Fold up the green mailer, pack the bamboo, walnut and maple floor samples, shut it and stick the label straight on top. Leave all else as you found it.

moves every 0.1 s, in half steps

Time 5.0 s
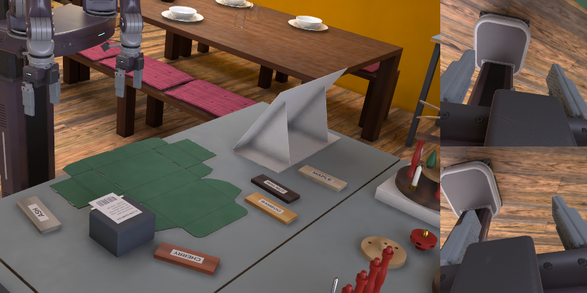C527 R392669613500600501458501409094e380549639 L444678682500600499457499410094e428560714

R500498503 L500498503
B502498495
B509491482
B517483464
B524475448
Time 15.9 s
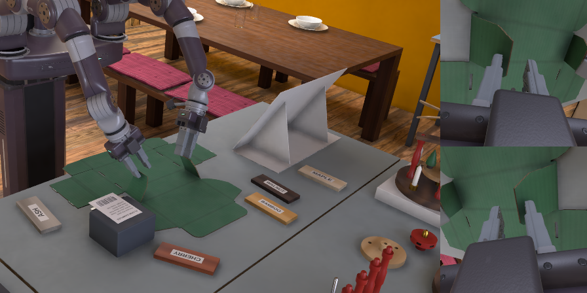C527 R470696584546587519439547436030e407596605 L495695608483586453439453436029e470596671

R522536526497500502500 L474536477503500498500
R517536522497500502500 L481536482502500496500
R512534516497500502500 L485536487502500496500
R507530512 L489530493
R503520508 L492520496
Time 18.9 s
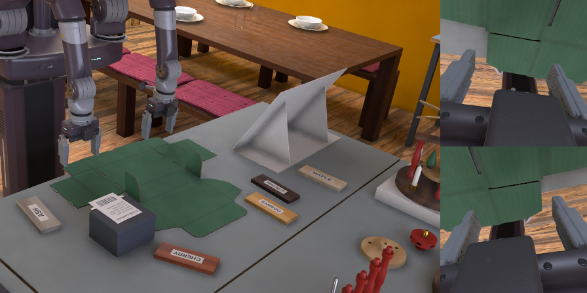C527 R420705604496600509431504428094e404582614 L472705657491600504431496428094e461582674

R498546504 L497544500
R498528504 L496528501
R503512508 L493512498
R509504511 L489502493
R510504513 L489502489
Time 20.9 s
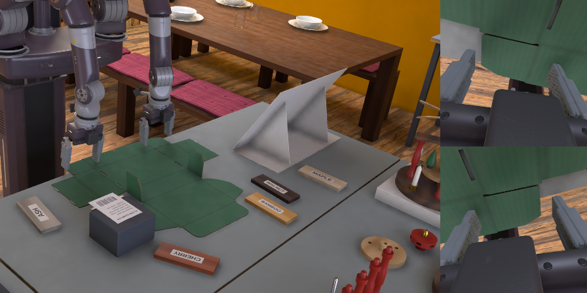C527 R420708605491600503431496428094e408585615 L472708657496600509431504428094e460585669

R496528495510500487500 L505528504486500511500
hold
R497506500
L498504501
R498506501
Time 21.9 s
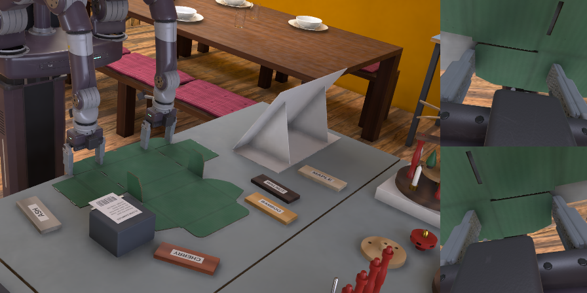C527 R423711607496600507430503428094e408587614 L472711656492600504430497428094e463587670

hold
hold
R506502511495500509500 L491500495508500494500
R506500511487500515500 L491498495515500486500
R507498512485500517500 L491496495516500485500
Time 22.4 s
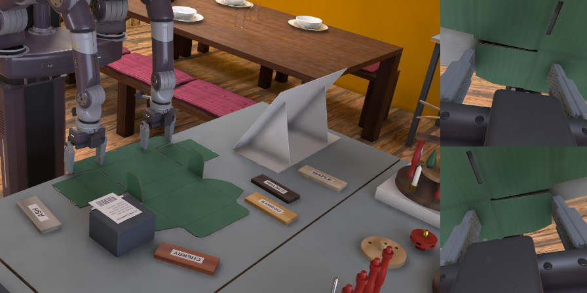C527 R423710607490600502430494429094e411587617 L472710656498599510431505428094e460587667

R507498512488500514500 L492496493513502487500
R508496514491500512500 L491494492511502489500
R508494514493500511500 L491492492510502490500
R508492514495498506500 L491490492506502495500
R507490512495498506500 L492488496505500496500
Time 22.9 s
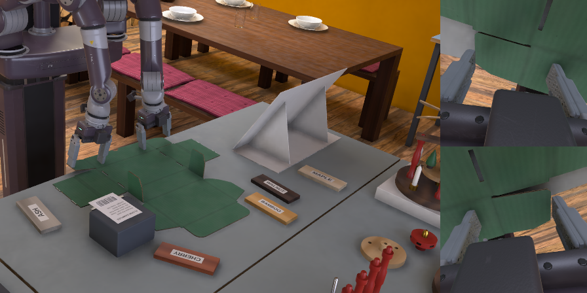C527 R424708608480598492431480430094e414586624 L470708654508598520432520430094e453586664

R505488509492500509500 L495486496509500493500
R502488506487500513500 L496488498513500487500
R501492504489500511500 L496492498511500489500
R498494501 L497494502
R489494489505500494500 L508496514494500505500
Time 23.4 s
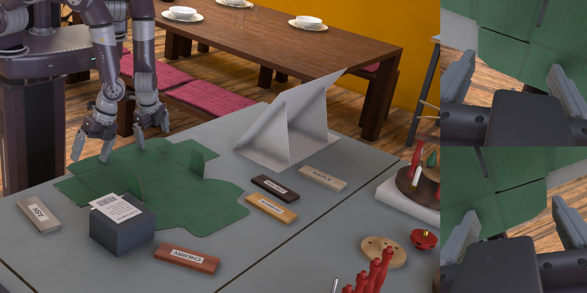C527 R425706609473595484433469432094e416587628 L470706654514595528434530431094e449586661

R477496480516500485500 L518498524484500515500
R478502482523500477500 L516502521477500523500
R486510488526500475500 L510510513474500525500
R492526493524500476500 L505526506476500524500
R495538494520500480500 L504536505478500520500
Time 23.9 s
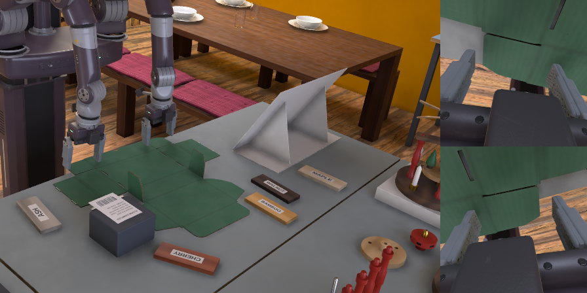C527 R421708605490599503430496429094e409585615 L473708658497599510431504428094e461585669

R496528495510498487500 L501528502
L500510503495500504500
L498504501
hold
R500506503
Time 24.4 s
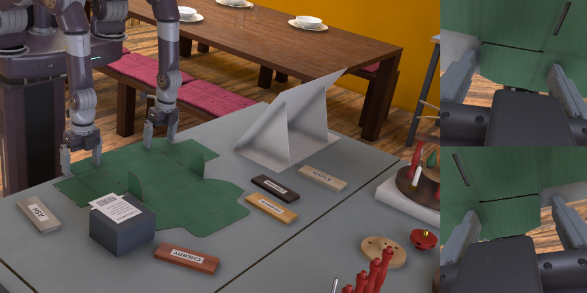C527 R421711605496600508430503428093e407587612 L474711658492600504431497428093e465587670

R507504509500502497500 L496502498497502502500
R515502519502502496500 L495500494494502502500
R520502525502500496500 L490500490
R517500522 L487500487
R511500514 L487500490
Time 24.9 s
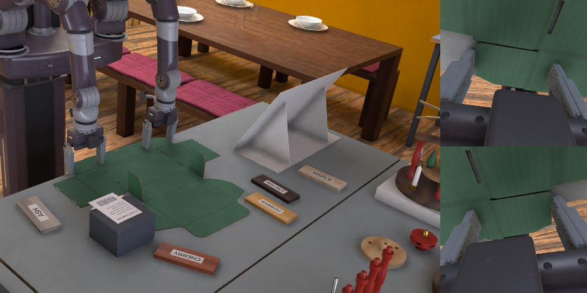C527 R423711608498600507430503429094e409587614 L473711657492600502430496428094e464587670

hold
R509500511500500503500 L489498493502500499500
R509498511495500506500 L491496492508500494500
R510496513491500512500 L491494492510500490500
R510496513490500513500 L491494492511500489500
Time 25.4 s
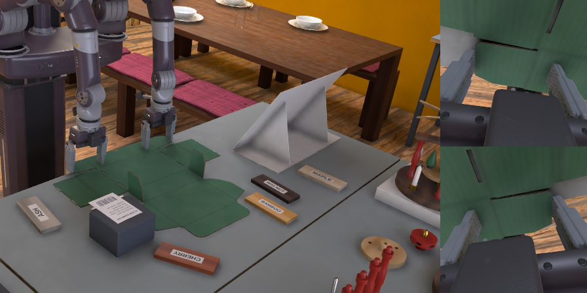C527 R423710608492600501430495429094e412586617 L473710657499600509430505429094e461586667

R511494514490500513500 L491492492511500489500
R511494514490500510500 L491492492511500489500
R510498513495500506500 L491496492
L496498498502502499500
hold
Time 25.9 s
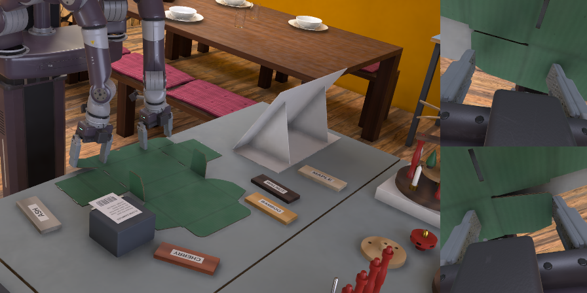C527 R425709609483598493430483430094e415586623 L472709655507598517431516430094e455586664

hold
R500500503500498500500 L498500501500500500500
L500498503
L511488511494502502500
L523482520488502507500
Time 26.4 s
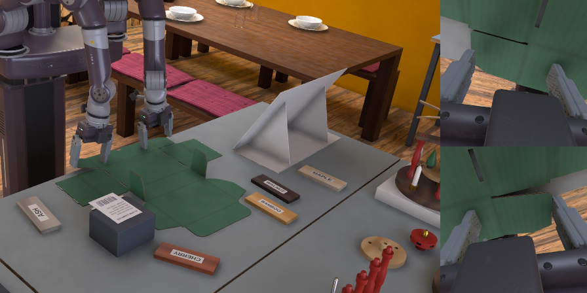C527 R425709609484598493430484430094e414586623 L472708656506599515430515430094e456585666

L522490518480502513500
L514504515474500515500
L509520508476500511500
L504528502482500506500
R498500501 L495520496491500505500
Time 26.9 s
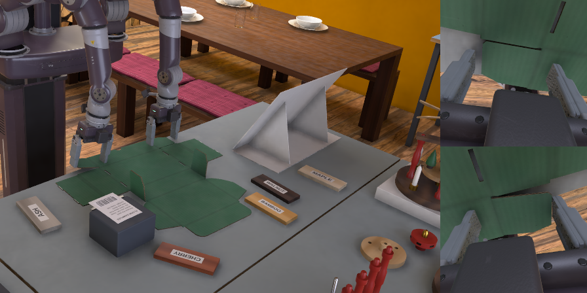C527 R425709609484598493430484430094e414586623 L476710659496600497429495429094e466585673

R500500503 L488506491
R502500506 L486500488
R504500505 L489500489
R502500503 L491500492
hold
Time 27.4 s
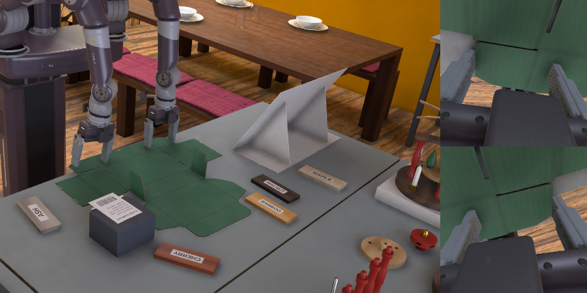C527 R426709610484598493431483430094e415586624 L475711658496600496430494429094e465586672

R498500501
hold
hold
R492492493505500496500 L500498500498500504500
R485484487510500490500 L505496506499500506500
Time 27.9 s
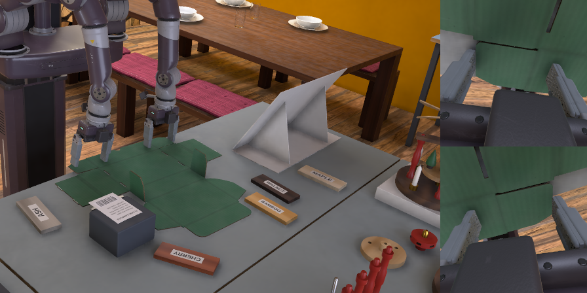C527 R425708609486599495430486430094e414585623 L475711658495600496430494429094e465586672

R485492487515500483500 L506498508
R487506490517500479500 L502502506
R491520492514500479500 L500504503
R496526495508500484500 L500506503
R500520500503500490500
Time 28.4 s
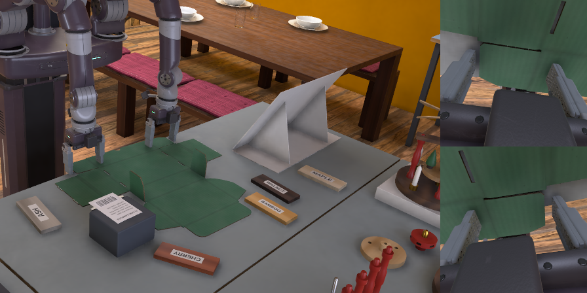C527 R423711607501600507429506429093e408586614 L475711658495600496430494429093e466586673

R501508502
hold
hold
R506504508503500500500 L492502503504500505500
R511502511504500502500 L487500503506500505500
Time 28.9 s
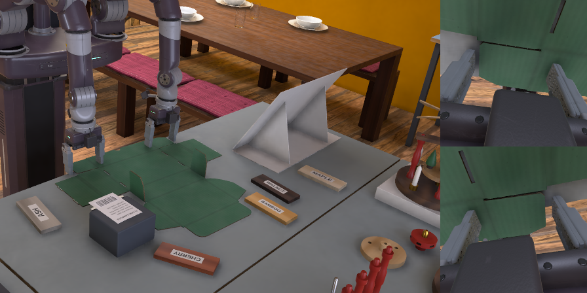C527 R423711607502600505429505430094e408586614 L475711659494600498429494429094e466586673

R515500516504500502500 L484500499
R518500516 L485500494501500502500
R513500510502498499500 L489498493500500500500
L492498493500500500500
R511498507
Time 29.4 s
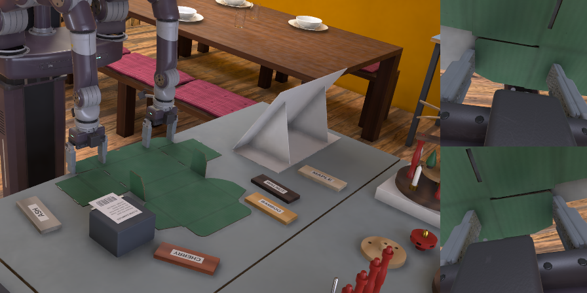C527 R425711609499600505429503429094e411586615 L473711659495600501429497429094e465586670

hold
R511498507502500499500
hold
hold
hold
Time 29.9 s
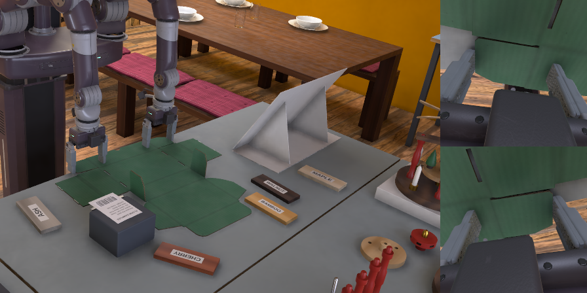C527 R425711609499600504429502429094e411586616 L473711659495600501429497429094e465586670

R511498507502500499500 L494498492500500500500
R511498507498500501500 L494498492503500498500
R511498507498500504500 L494496492503500498500
R511498507498500504500 L495498491503500498500
hold
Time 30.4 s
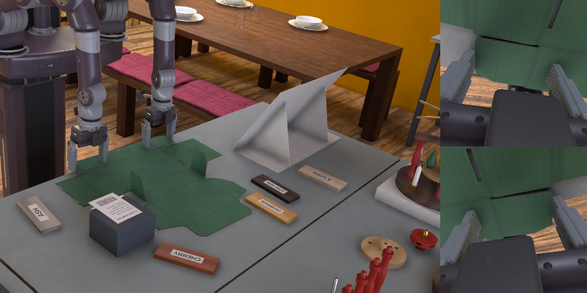C527 R425711609495600501429497429094e413586617 L473711659499600505430503429094e463585668

hold
hold
R510500510500500500500 L493498491500500500500
R510496510497500502500 L493494491502500496500
R511494511494500505500 L493492491505500494500
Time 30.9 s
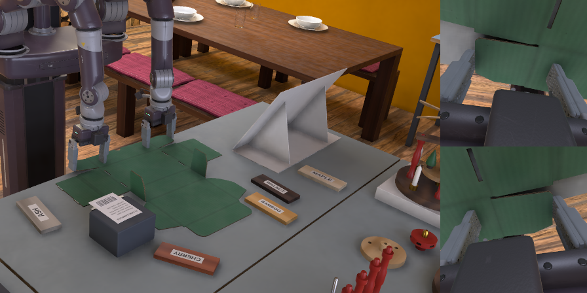C527 R425710609492600498429493429094e413586619 L473710658502600508430507429094e462585668

R511490511494500505500 L491490492505500494500
R510488513495500504500 L488488491504500495500
R507486512497500502500 L488486494503500498500
R503484508495500504500 L493484498505500496500
R502484506495500504500 L495484496504500495500
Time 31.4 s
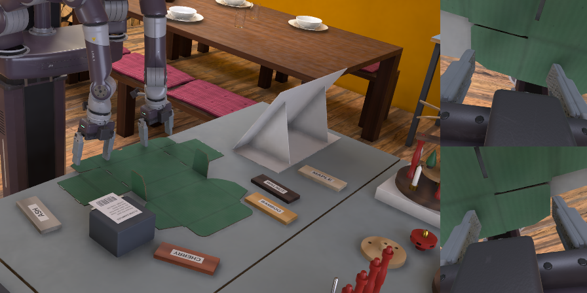C527 R427707611487599492430485430094e415584624 L472707657507599514430515430094e456583666

R501486504496500505500 L495486496504500495500
R501488502 L497488500
R491492492502500499500 L507492509500500503500
R478498482506500495500 L517498522496500508500
R478508482514500492500 L517508522491500515500
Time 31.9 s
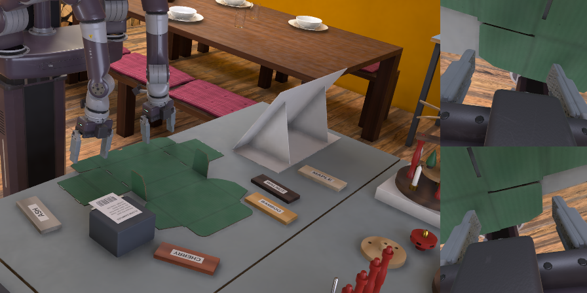C527 R425705609487599495430487430094e413582623 L474705659505599513430513430094e457581667

R485518487520500487500 L511518514485500519500
R490528490519500485500 L506530508486500521500
R492534493516500488500 L504534505486500518500
R495524496509500493500 L501524502491500512500
hold
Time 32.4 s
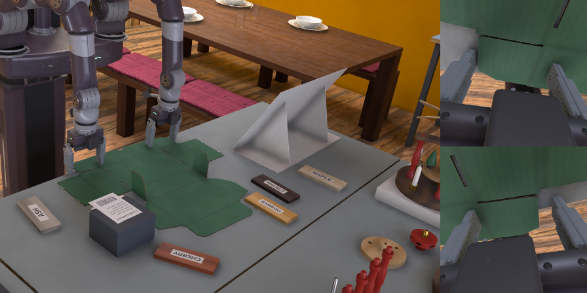C527 R423711607497600508429504429093e410586613 L475711660491600503430496429094e468586671

R497504502
hold
R500504503 L498502501500500500500
R503502508498502504500 L505502504505502496500
R509502511495502509500 L512500506507502492500
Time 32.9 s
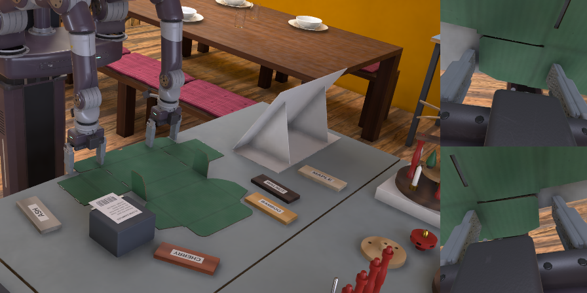C527 R424711607495600507429501430093e411587613 L476711661493600506429499429094e467587671

R503502508495500506500 L505500504505500494500
R496504501498498504500 L491502502503498498500
R485504494500496503500 L477502500502496499500
R477504490500492503500 L464502500502494499500
R469506486500492503500 L456502499503494500500
